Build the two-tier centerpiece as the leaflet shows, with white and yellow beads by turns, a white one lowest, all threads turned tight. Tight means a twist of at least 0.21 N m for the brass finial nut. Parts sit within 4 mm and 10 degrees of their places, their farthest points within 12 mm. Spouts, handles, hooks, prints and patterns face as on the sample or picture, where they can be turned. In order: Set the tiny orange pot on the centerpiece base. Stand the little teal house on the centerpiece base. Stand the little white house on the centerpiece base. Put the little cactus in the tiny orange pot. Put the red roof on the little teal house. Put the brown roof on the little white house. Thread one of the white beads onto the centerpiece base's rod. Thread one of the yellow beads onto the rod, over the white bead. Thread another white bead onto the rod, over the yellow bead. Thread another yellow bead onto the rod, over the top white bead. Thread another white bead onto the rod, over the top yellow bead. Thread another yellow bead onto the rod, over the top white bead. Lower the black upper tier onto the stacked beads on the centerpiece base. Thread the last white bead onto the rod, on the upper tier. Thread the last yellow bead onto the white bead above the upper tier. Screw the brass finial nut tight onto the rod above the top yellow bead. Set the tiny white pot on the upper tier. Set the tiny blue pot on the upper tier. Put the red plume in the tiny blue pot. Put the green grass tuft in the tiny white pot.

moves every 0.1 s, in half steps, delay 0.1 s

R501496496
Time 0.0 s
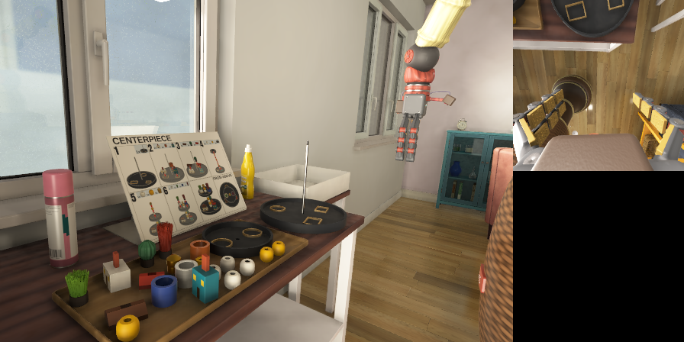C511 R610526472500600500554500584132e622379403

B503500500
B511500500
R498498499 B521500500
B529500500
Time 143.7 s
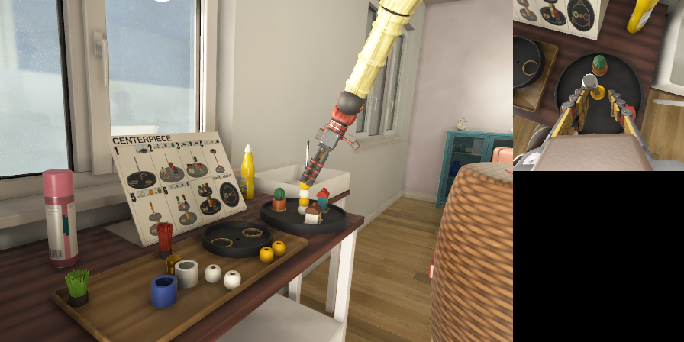C511 R547551511462591512531500595043e594409435

R528406481
R510420470499498498500
R493444442497496495500
R484466411498494493500
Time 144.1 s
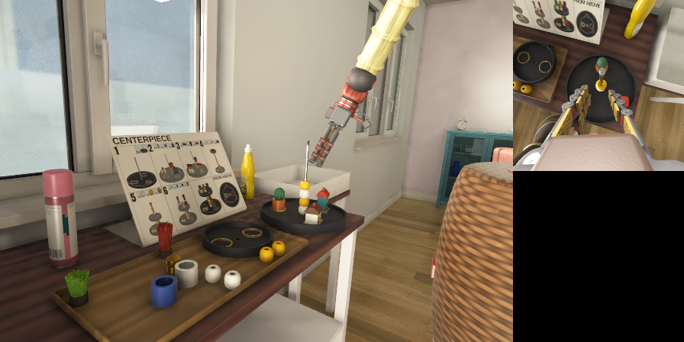C511 R552532506462592512530500595043e599396426

R482488390496494491500
R483500384496494491500
R485510384496494491500
R485516386496494491500
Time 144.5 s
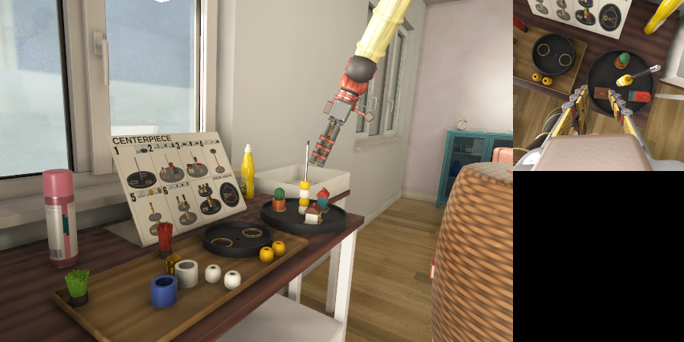C511 R548530483467594509526500596043e596387413

R480520389496492491500
R476520390496492491500
R469520390496494491500
R461518392497494489500
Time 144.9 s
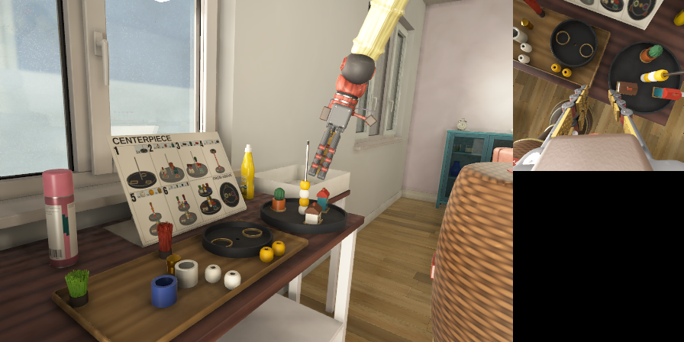C511 R544534463473596507522500597043e592384403

R453520396497492489500
R445520403496492491500
R437522409496494491500
R430520413498494491500
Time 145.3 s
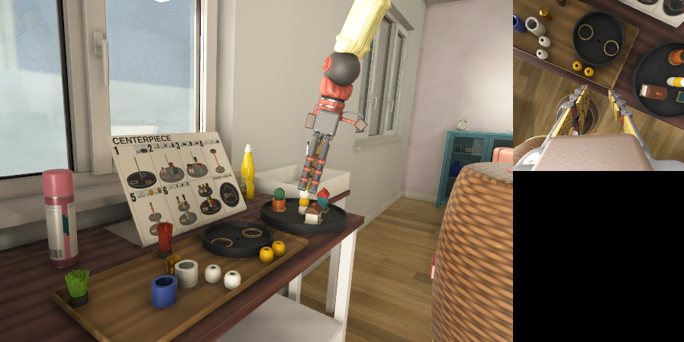C511 R532540439482598504517499599043e583382397

R422520421498494491500
R418520426496492491500
R412520433496492493500
R409518438498494493500
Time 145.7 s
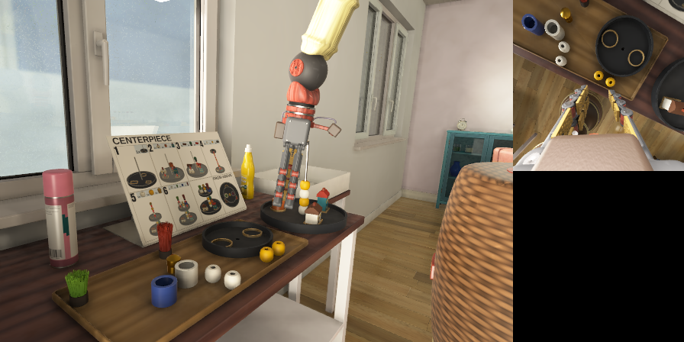C511 R515545423489599502512499599043e568385392

R408520440498494493500
R408524442498494493500
R411532445498494493500
R415542448498494493500
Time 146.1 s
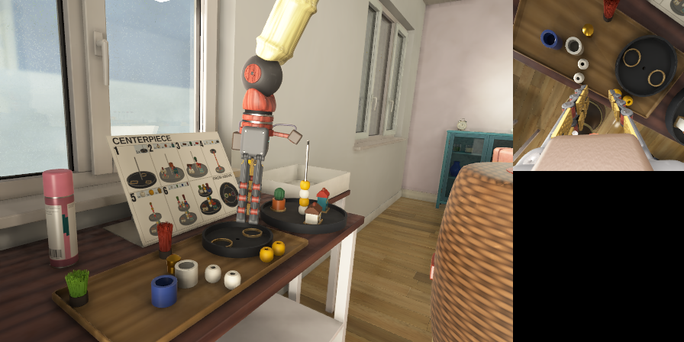C511 R497550412495600501509499600043e553392387

R429560456498496493500
R445572467499498496500
R470568482
R491552494
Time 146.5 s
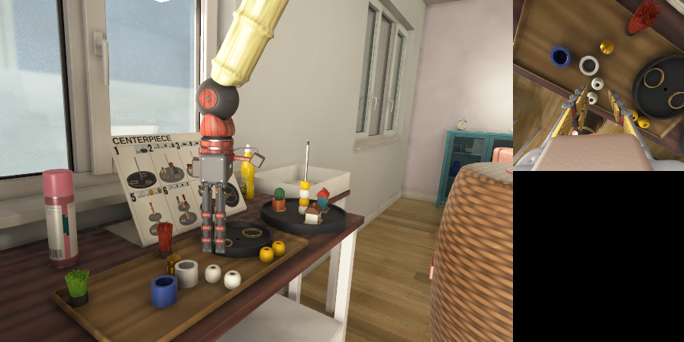C511 R480564401501600501505499600043e537406383

R503526503
hold
R501496502
hold
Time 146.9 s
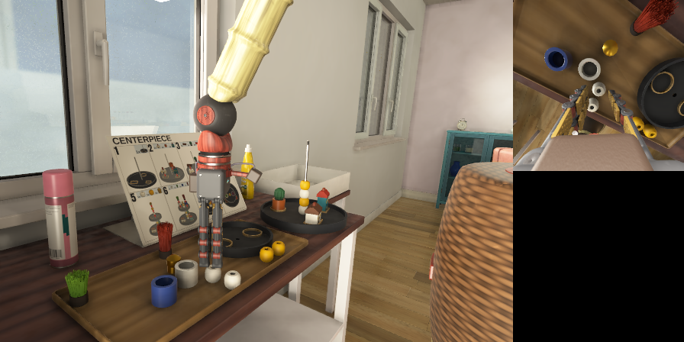C511 R480569401500600500505500600043e534411383

hold
hold
R503496503
R505496505
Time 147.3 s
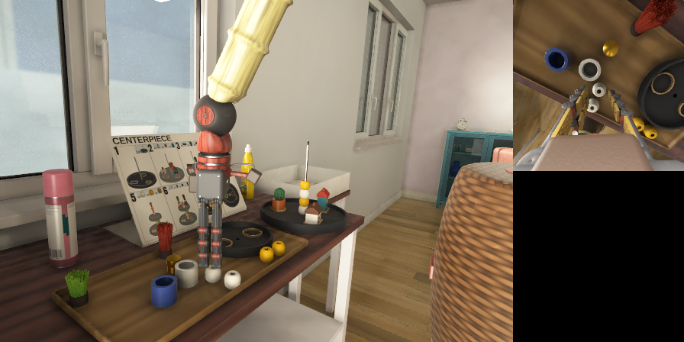C511 R480570401500600500505500600043e533411383

hold
hold
hold
R501508498500498500500
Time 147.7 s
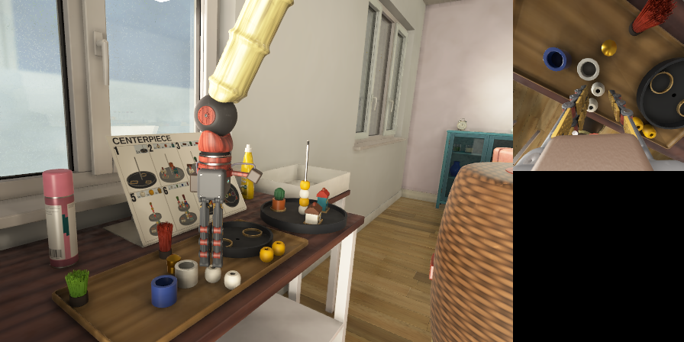C511 R480570402500600500505500600043e534411384

R501520498
R502528501
R502530501
R504528501
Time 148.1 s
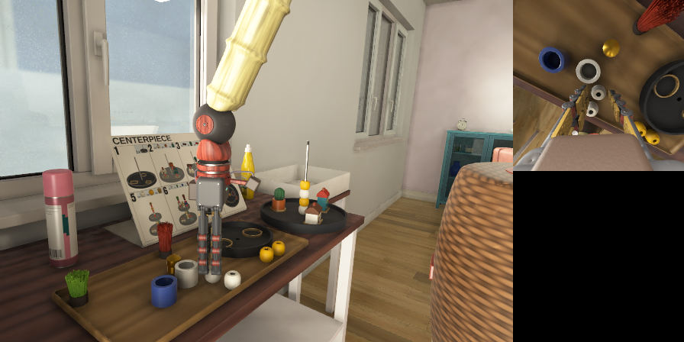C511 R479575402500600500505500600043e532414384

R504522501
R504512501
hold
hold
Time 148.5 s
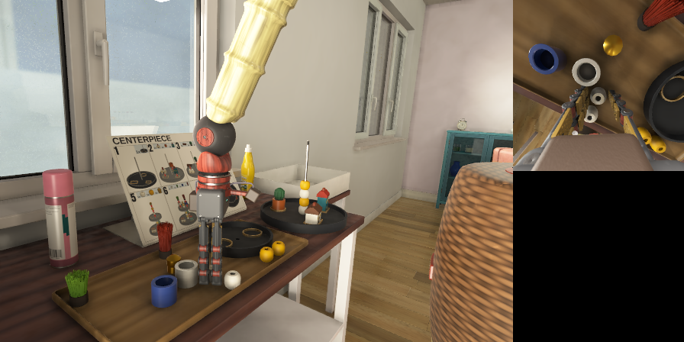C511 R480579402500600500505500600043e530419385

R502496499500500500486
hold
R502496501
hold
hold
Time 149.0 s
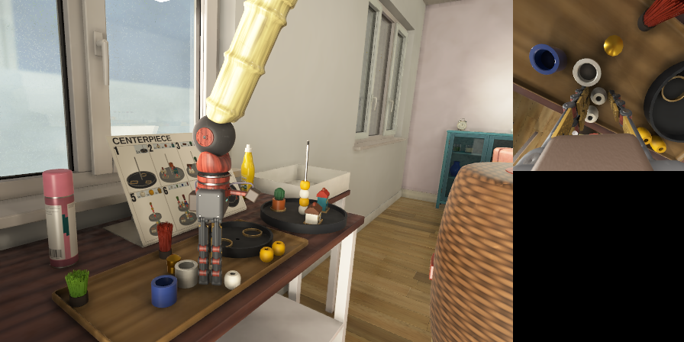C511 R480579402501600500505500600038e530419385

hold
hold
hold
R502476501
R502454501
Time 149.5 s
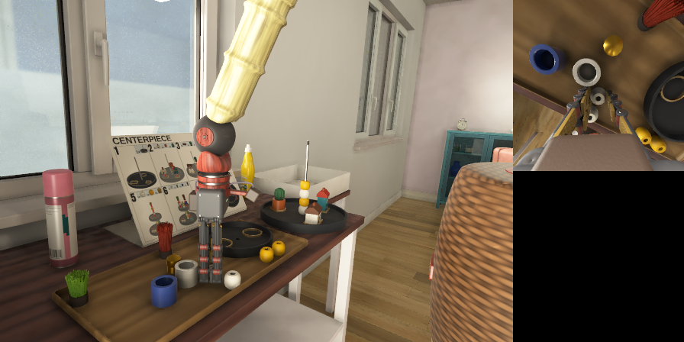C511 R480579402501600500505500600031e530419385

R501432502499500502500
R507420504
R513408520498502499500
R522406541
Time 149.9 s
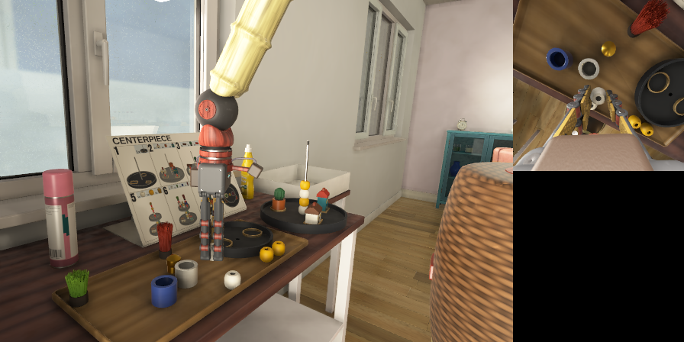C511 R480565402500600500505500600031e535409384

R533414561500504500500
R541422573500506500500
R545432580501506498500
R546438583501506498500
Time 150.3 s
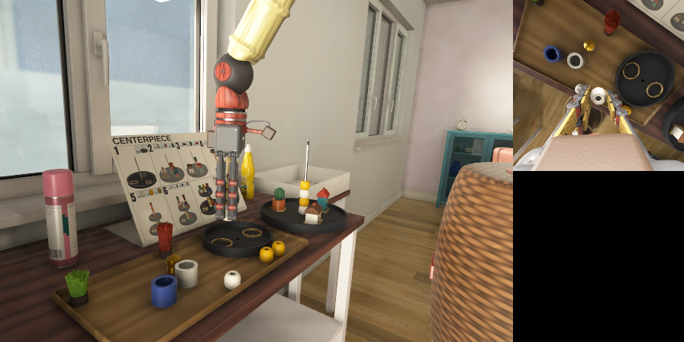C511 R487547415499600500508500600031e546397387

R548444585501506498500
R547446589501506498500
R548450590501506498500
R551450588500506500500
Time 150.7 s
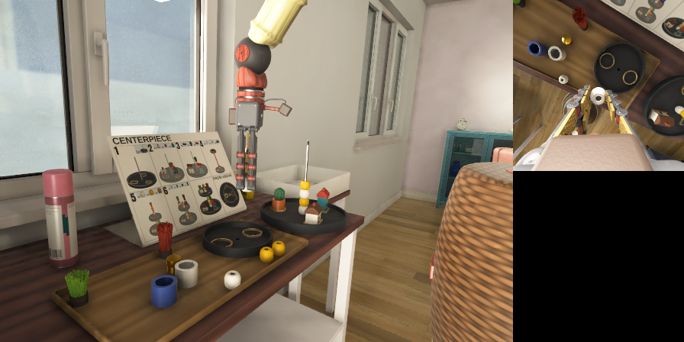C511 R497536433500600500512500599031e556390394

R551448588500506500500
R548446590502506499500
R548448590502506499500
R547450587501506498500
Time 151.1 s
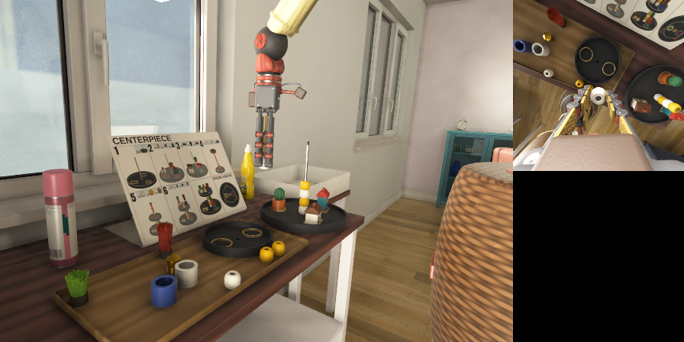C511 R507525452500600500517500599031e565386400

R547448587501506498500
R549448588501506498500
R549448588502506501500
R548448585502506501500
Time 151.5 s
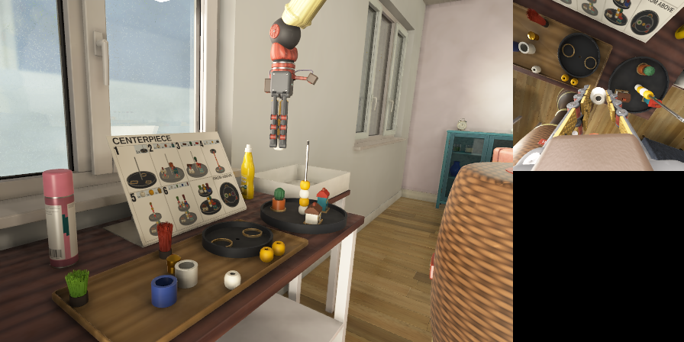C511 R517515471500600499521501598031e573384406

R548448585
R547448587502506499500
R548452585501506498500
R547452587501506498500
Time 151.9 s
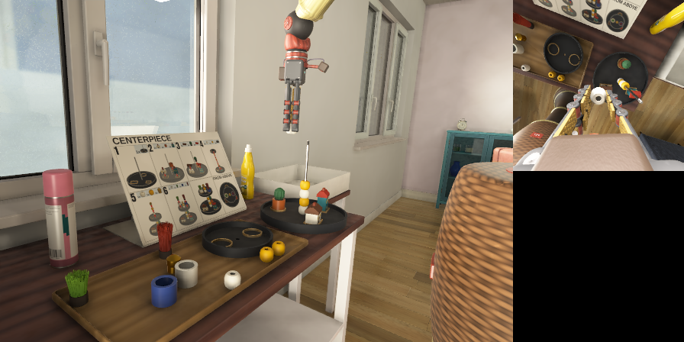C511 R526506487500600500524500597031e579384412

R549462588502506501500
R549474588502506501500
R541502571501506498500
R528528551
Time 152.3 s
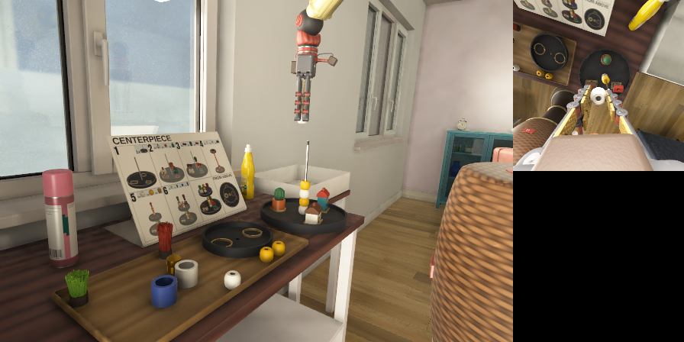C511 R537499506499600499529501596031e583387421

R514546524502502499500
R505540505
R502522494
hold
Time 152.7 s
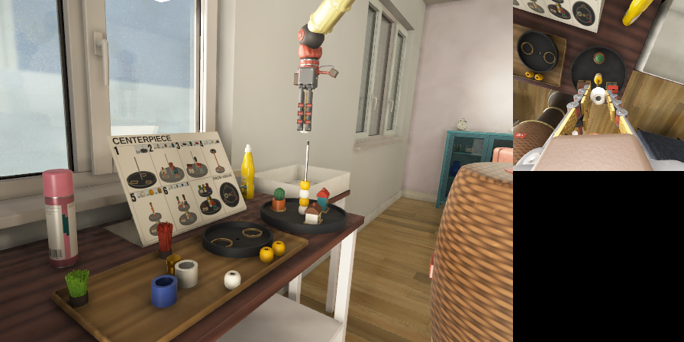C511 R541507514501600499531500595031e583393428

R501496496
hold
hold
hold
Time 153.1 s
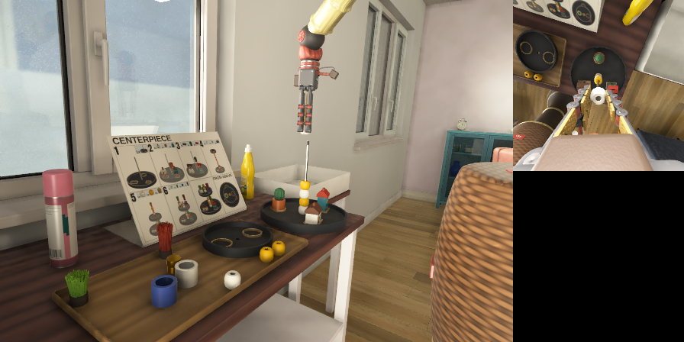C511 R541508514500600500531500595031e583393428

R500496494
hold
R500494494
hold
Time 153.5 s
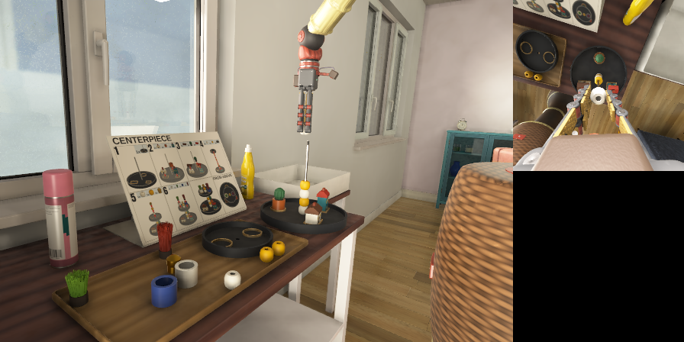C511 R541508513500600500531500595031e583393427

hold
hold
R510506494
R519516491
R519522491
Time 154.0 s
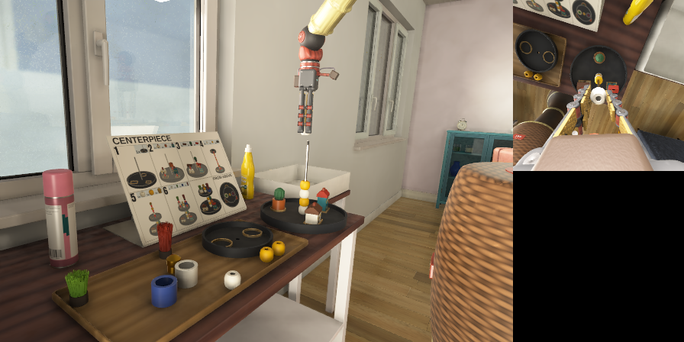C511 R542509513501600500531500595031e583393427

R512520493
R506524493
R503528497501500502500
R503540497503500511500
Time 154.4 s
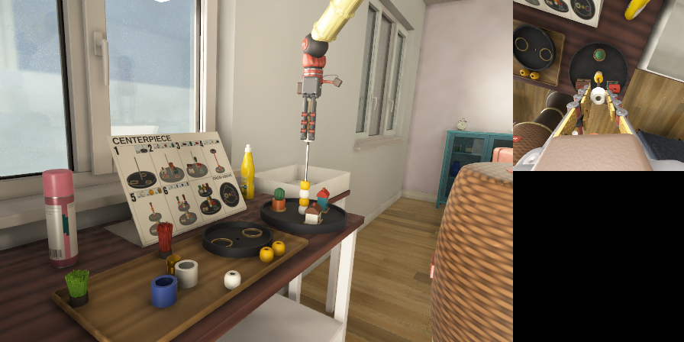C511 R544515512500600500531500595031e583394428

R503550497507500520500
R506560493509500527500
R505562495510500534500
R505564495511500536500
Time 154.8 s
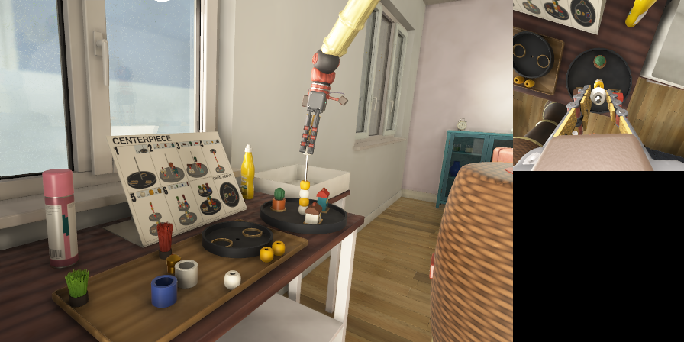C511 R544525512488599504530500595031e587395429

R505564497512500534500
R505566495509500527500
R505562497507500519500
R503548497
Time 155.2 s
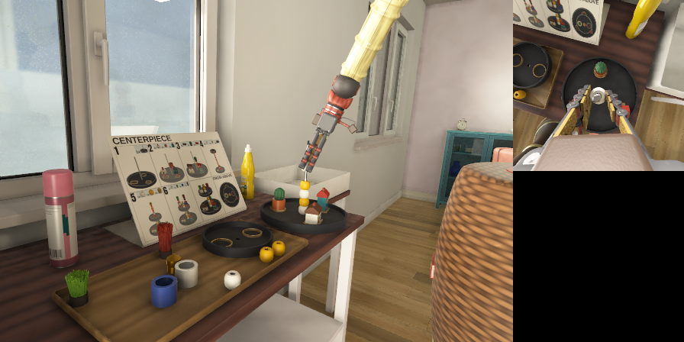C511 R545541512464593511530501595031e592401433

R501532496501500504500
R501514498
R501502496
hold
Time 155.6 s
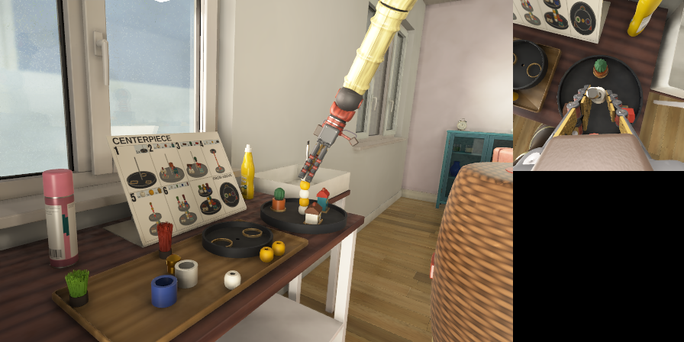C511 R545548512461591511530501595031e593406436

hold
R501496496502500501512
R501498498
hold
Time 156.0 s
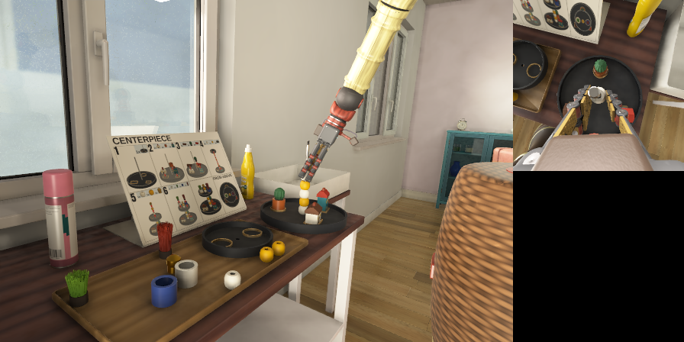C511 R545547512461591512530500595031e593406435

hold
hold
hold
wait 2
R510476494
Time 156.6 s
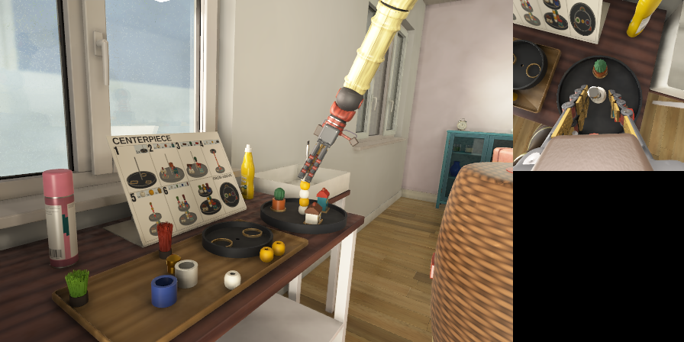C511 R545548512461591512530500595043e593406435

R519454491
R530428489
R535420485
R526430486
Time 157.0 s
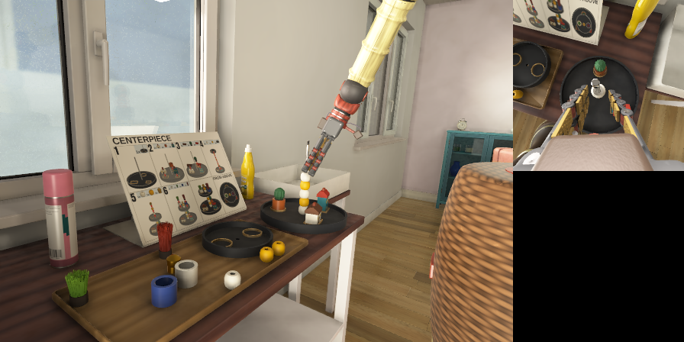C511 R549540510461591513530500595043e596400432

R513456483499500498500
R498484460498498493500
R489504433496494491500
R484516405497492489500
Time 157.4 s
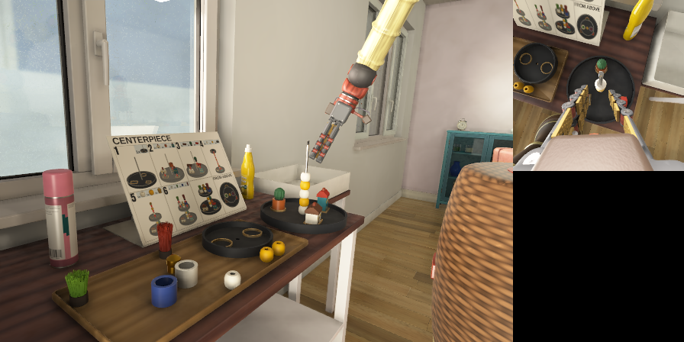C511 R552530506462592512530500595043e598393425

R484520390497492489500
R481522385495492486500
R478526389495492486500
R473528391495490486500
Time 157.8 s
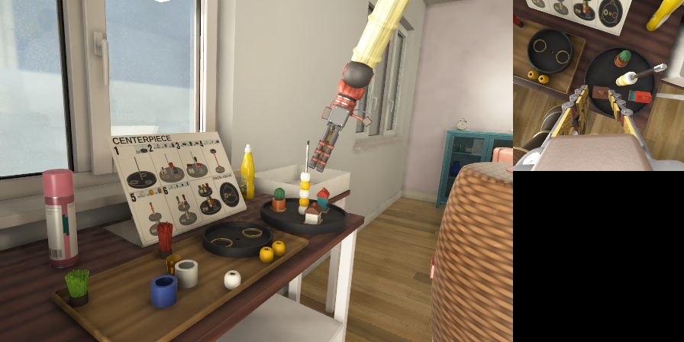C511 R549534488469595509525500597043e594388417

R466528394495490486500
R457526397497490487500
R450526400497490487500
R443526404497492487500
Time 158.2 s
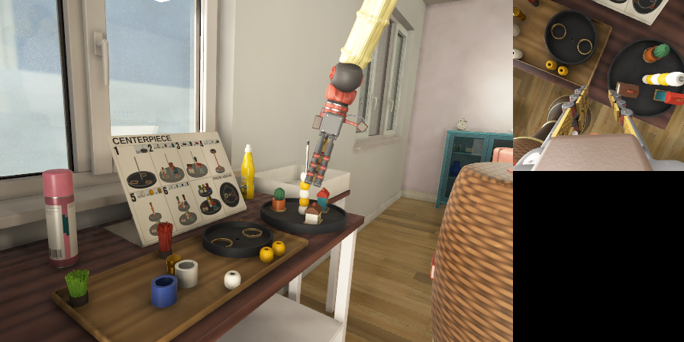C511 R541541463479598504518499598043e585386410

R436526408497492487500
R430526415497492487500
R426528420497492487500
R428536423497492487500
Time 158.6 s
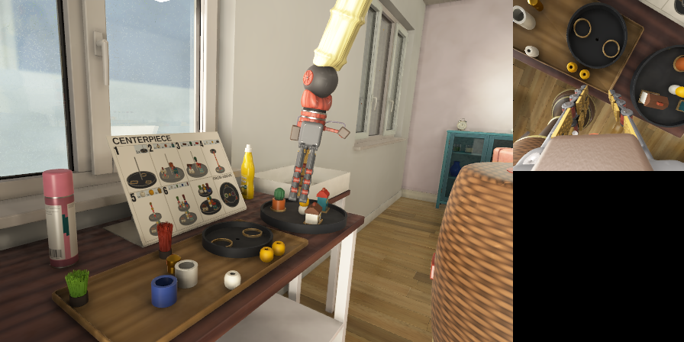C511 R527547444490599502512499599043e571388404

R432546428497492489500
R445566442498494491500
R460578456497496495500
R480572476
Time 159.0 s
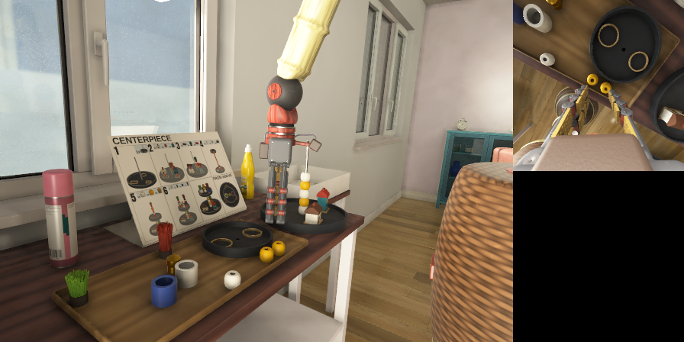C511 R512558429499600501506499600043e554397400

R494554492499498502500
R502526501
R506506502
hold
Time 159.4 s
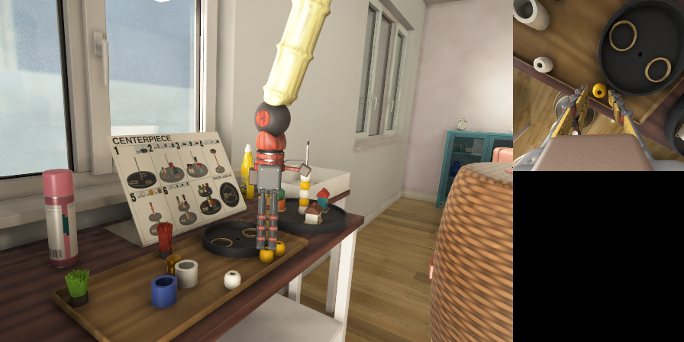C511 R508570426501600500504500600043e547406401

hold
hold
hold
R503498503
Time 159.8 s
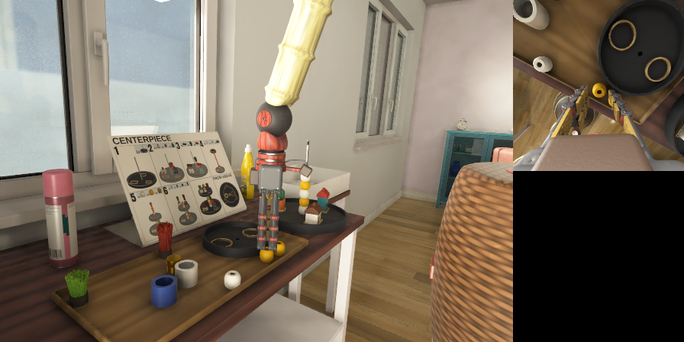C511 R509571426500600500505500600043e547406401

hold
R503498503
hold
hold
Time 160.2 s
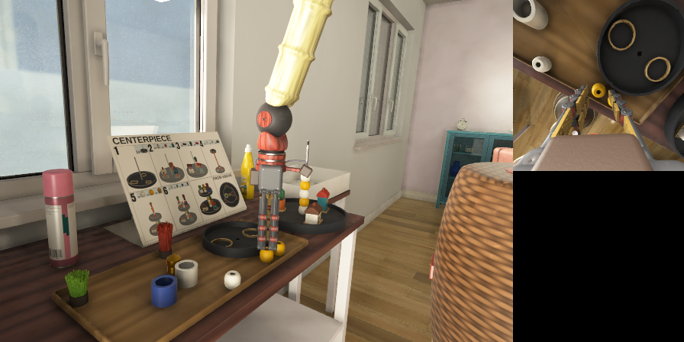C511 R509571427500600500505500600043e547407402

hold
R502510501
R502522501
R502530501
R502526501
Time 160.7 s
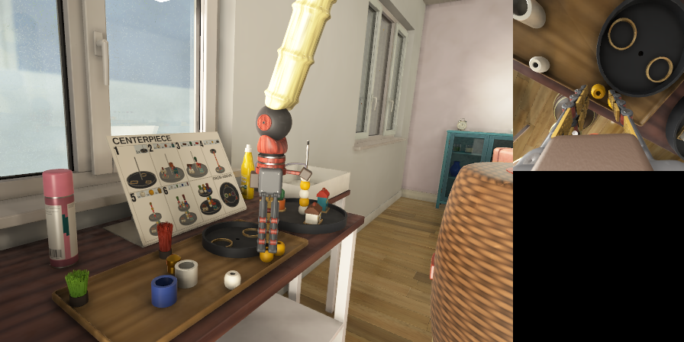C511 R509573427500600500505500600043e546409403

R502516499
R503516497498500499486
hold
hold
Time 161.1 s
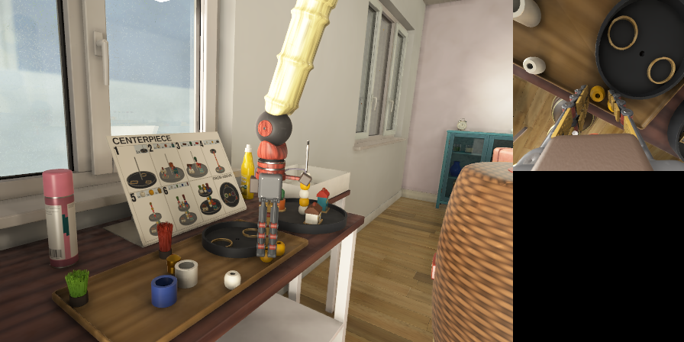C511 R509575427499600502505498600043e545411403

hold
hold
hold
hold
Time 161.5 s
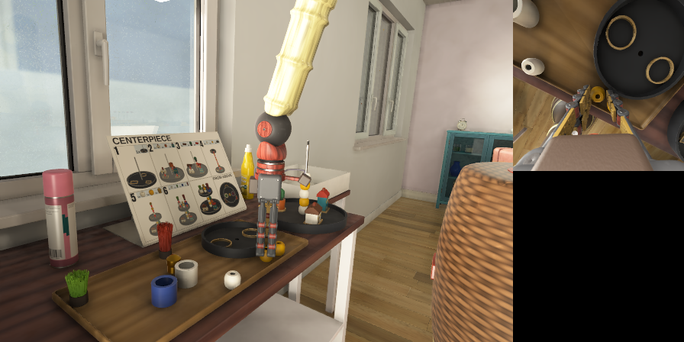C511 R508576427499600502505498600033e544411403

hold
hold
hold
R505502497
R504494499496502499500
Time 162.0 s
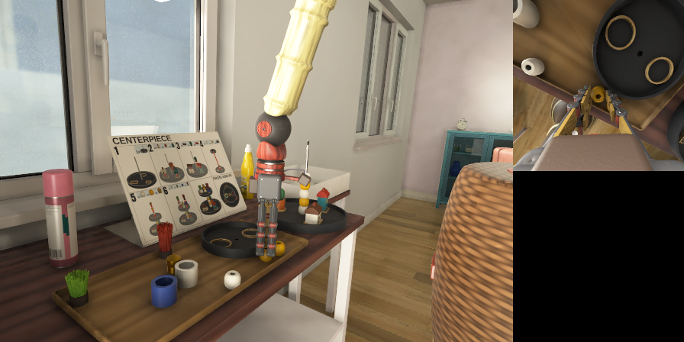C511 R508576427499600502505498600030e544411403

R501494498496512499500
R497494495498522499500
R494496492498530499500
R494498490498536499500
